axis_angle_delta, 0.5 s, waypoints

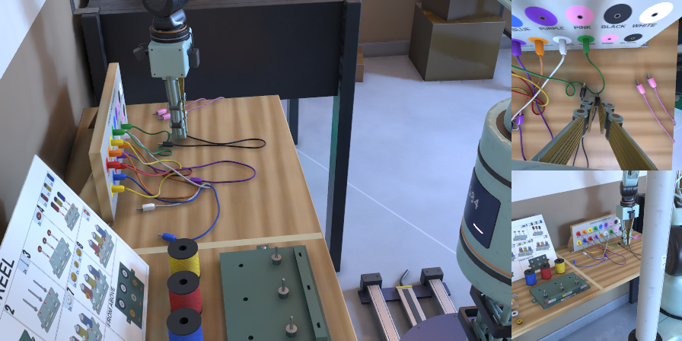R 739 -407 33, 0 -1 -100, -15 -99 1, 11. Base. Camera 649 901 766, -6 -83 -56, -100 9 -2

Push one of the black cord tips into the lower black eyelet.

position: 5.7 -5.1 4.1; rotation: 0.03 0.00 1.00 7.2; gripper: 0.0
base: 0.0 0.0 0.0
